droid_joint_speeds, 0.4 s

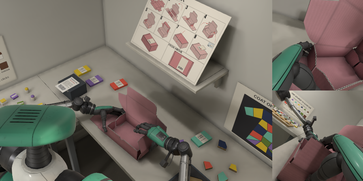R joints 42 44 -37 90 124 -61 -76, 508 -84 895, 7 63 -77, 7 77 63, 96, tips 15 -10 124, 21 103 125, 4 103 125, -13 103 122, -28 101 104. L joints 48 51 -57 86 127 -33 -4, 551 104 839, -18 -86 -48, -98 22 -1, 96, tips 15 23 117, 21 -121 115, 5 -120 118, -12 -114 118, -28 -110 97. Torso joints 222. Base. Camera -201 -534 1972, 60 42 -68, 57 -82 0

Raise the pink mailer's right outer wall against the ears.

[-0.26, -0.20, 0.28, -0.24, 0.53, -0.19, -0.50, 0.00, 0.000, 0.000, 0.000, 0.000, 0.000, 0.000, 0.000, 0.000, 0.000, 0.000, 0.000, 0.000, 0.000, 0.000, 0.000, 0.00, 0.00, 0.00, 0.00, 0.00, 0.00, 0.00, 0.00, 0.000, 0.000, 0.000, 0.000, 0.000, 0.000, 0.000, 0.000, 0.000, 0.000, 0.000, 0.000, 0.000, 0.000, 0.000, 0.000, 0.000, 0.000, 0.000]
